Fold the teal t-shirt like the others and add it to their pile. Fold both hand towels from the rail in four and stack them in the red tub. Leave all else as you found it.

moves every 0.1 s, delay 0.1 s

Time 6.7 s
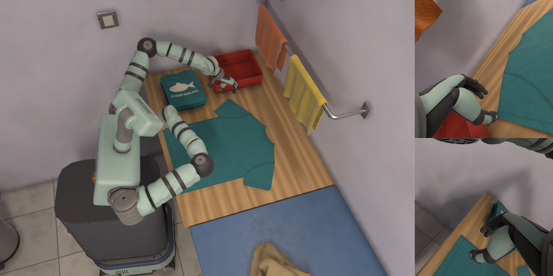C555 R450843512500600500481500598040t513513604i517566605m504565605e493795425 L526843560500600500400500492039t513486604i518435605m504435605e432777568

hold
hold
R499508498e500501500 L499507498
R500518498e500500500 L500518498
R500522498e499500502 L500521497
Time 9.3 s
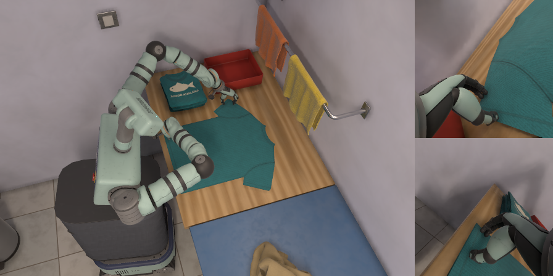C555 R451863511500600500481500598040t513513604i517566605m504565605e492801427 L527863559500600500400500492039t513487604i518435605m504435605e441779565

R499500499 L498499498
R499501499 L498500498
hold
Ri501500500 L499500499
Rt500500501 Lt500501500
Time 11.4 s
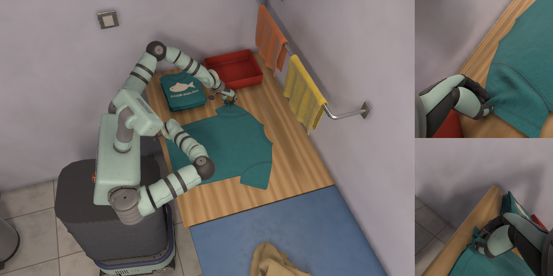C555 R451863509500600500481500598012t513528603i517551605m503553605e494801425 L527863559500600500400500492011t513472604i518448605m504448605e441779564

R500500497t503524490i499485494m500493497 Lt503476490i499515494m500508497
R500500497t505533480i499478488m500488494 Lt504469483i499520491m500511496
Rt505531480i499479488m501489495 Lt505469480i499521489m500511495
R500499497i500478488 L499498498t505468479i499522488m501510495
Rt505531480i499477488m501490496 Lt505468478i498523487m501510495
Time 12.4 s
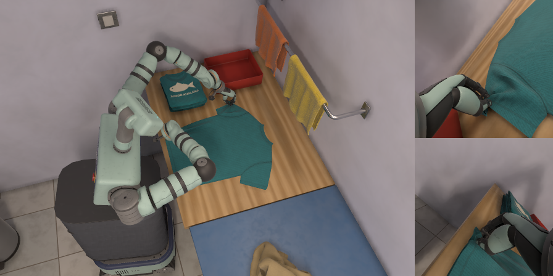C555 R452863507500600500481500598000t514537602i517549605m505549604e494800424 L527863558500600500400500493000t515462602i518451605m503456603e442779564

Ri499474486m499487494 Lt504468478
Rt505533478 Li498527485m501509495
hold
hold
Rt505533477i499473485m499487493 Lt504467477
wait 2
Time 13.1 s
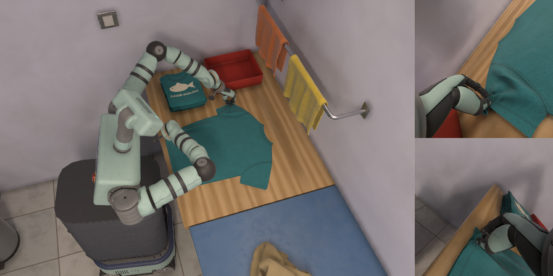C555 R452863507500600500481500598000t513537602i517549605m504549605e494800424 L527863558500600500400500493000t515461602i518451605m502458602e442779564

Rt506534477
hold
Li498528485
R500499499 L499497498
R500497499 L499493498
R499495499 L499490498
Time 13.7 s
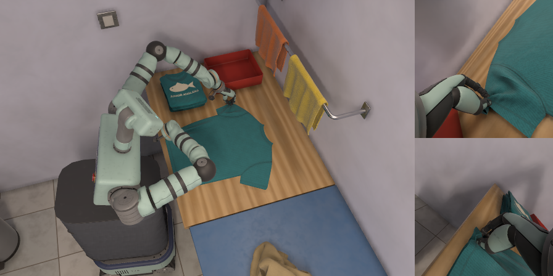C555 R452863507500600500481500598000t513537603i517549605m501548604e494800424 L527862558500600500400500493000t515461602i518451605m502458602e442779564

R499494498 L499489497i498529484m502507496
R499494498 L499489496
R499494498 L499489497
R499494498 L499489498
R499494498 L499490498
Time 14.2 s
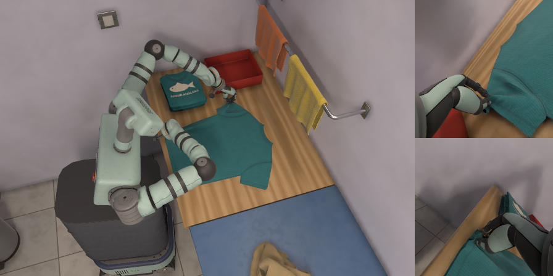C555 R452860507500600500481500598000t513537603i517549605m501548604e494799423 L527857557500600500400500493000t515461602i518451606m502459602e440777565

R499495498 L499492497
hold
hold
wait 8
R500496497503500500500 L500492494501500500500
R500492496506500501500 L501487489502500500500
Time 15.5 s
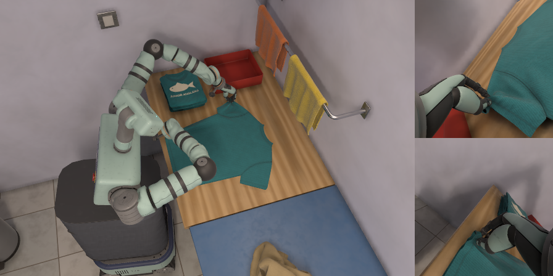C555 R452859507500600500481500598000t513537603i517549605m501548604e494798423 L527855557500600500400500493000t515461602i518451606m502459602e439777565

R501491495508500503500 L502486487502501501500
R501492494508500503500 L502486487502501501500
R500492493508500502500 L502486487502501500500
R501492493508500502500 L502486488502501500500
R501493492509500503500 L501487488
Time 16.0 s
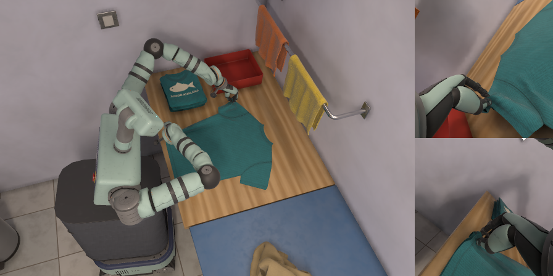C555 R453855505496599514481485597000t513537603i517550605m501548604e498801415 L529849551500600503400500494000t515461602i518451606m502459602e440773562

R501495491509500503500 L501488487501501501500
R501497491509500503500 L502489487502501501500
R501499491509500503500 L502489487502501501500e506497494
R501501491510500503500 L502489487502501501500e506501497
R502502492510500503500 L502490487502501500500e506501497
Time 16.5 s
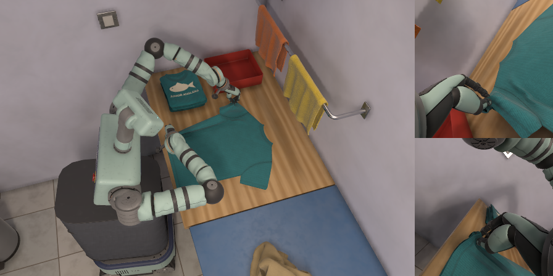C555 R454853501491595531482468593000t513538602i517550605m501548604e501811404 L530843545498600506400498496000t515461602i518451606m502459602e441770559

R501502493509500502500 L502490487502501500500e506499495
R500503493508500502500 L501490487502501501500e507500495
R501504494507500502500m503487494 L502490487502501501500e507501496
R501504495507500502500 L502491487502501501500e508500494
R500503495506500502500 L502492487502501500500e508500494
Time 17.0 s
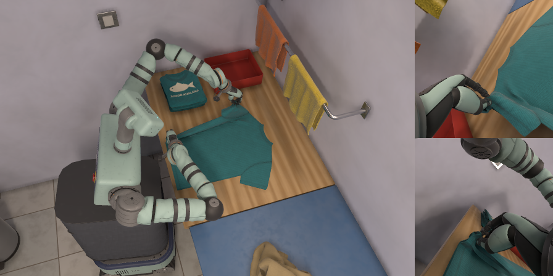C555 R455855498487588546484452586000t513538602i517550605m502548604e501826394 L532838538497599510400497498000t515460602i518451606m502459602e443770558

R499503496505500502500m500486493 L502492486503501500500e507502496
R499502497505500501500 L502491486e509502495
R500502497504500501500 L501493488502500501500e509501494
R499501498 L500495492
hold
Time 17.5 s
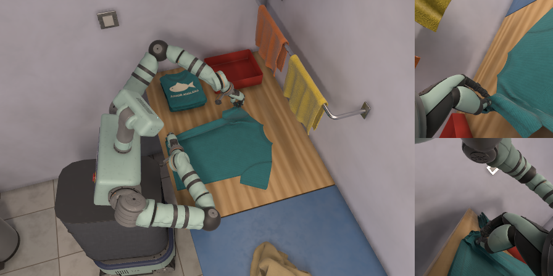C555 R455857497484582555486443581000t515537603i518549605m508548605e498835388 L534835532496599515400496499000t515460602i518451606m502459602e446770555

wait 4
R499498499
hold
hold
hold
R498498500 L498498501 B500500499
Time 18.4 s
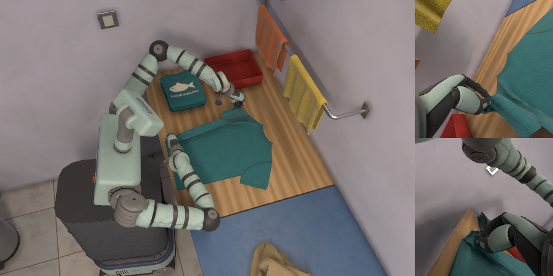C555 R455858497484582555486443581000t515537603i518549605m508548605e498836388 L534835531496599515400496499000t515460602i518451606m502459602e447770555

R497498502501499500500 L497498504 B500499497
R496499504501498500500 L495498508500499500500 B500498494
R496499506500498500500 L493498510500498500500 B500497491
R495499508500498500500 L491498513500498500500 B499496489
R493498510500497500500 L490498517501497500500 B499495487
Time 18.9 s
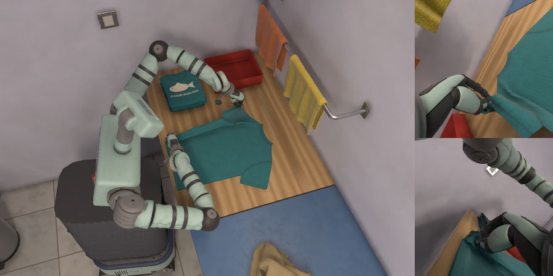C555 R455858497484582555485443581000t515537603i518549605m508548605e497835388 L534835531496599515400496499000t515460602i518451606m502459602e446770555

R492498511500497500500 L488498521501496500500 B499494484
R492498513500497500500 L487498523500496500500 B499494482
R493498514500496500500 L487498524500496500500 B499494481
R491498516500495500500 L485498527500496500500 B499493480
R490499516500496500500 L484498528500496500500 B499492479
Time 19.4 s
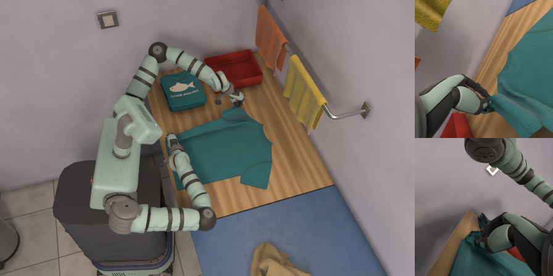C555 R454857497483582555485443581000t515537603i518549605m508548605e494832387 L533835532496599515400496498000t515460602i518451606m502459602e445773556

R490499516501496500500 L484498528501495500500 B499492478
R490498516501495499500 L484498529501495500500 B499492477
R490498517500495499500 L484498529500495501500 B499492477
R490498517500496500500 L484498530500495501500 B499492478
R490498516500496500500 L484499529500496500500 B499493479
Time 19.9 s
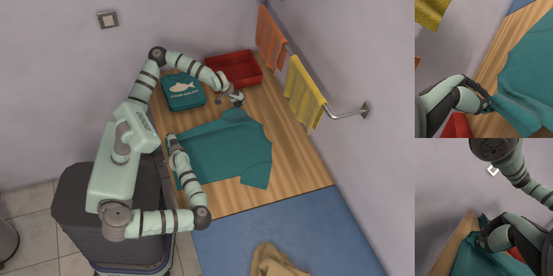C555 R454858497484582555484443581000t515537603i518549605m508548605e489827386 L533835532495599515400496498000t515460602i518451606m502459602e444780556

R490499516500496500500 L484498527501496500500 B499493479
R491499515500496500500 L485498525501496500500 B499493480
R492498513501496500500 L487498522500496500500 B499494482
R493498511501497500500 L488498520500496500500 B499494484
R494498511500497500500 L489498519501497500500 B499495486
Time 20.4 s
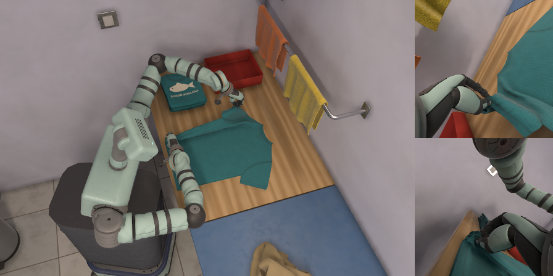C555 R454858498483582555485443580000t515537603i518549605m508548605e484821386 L533835532496599515400496498000t515460602i518451606m502459602e443790556

R494498509 L491498515501498500500 B500496488
R495499507500498500500 L493498512500498500500e495503502 B500497490
R497499504 L495498509e496500501 B500497493
R497498502 L495498505500499500500 B500498495
hold
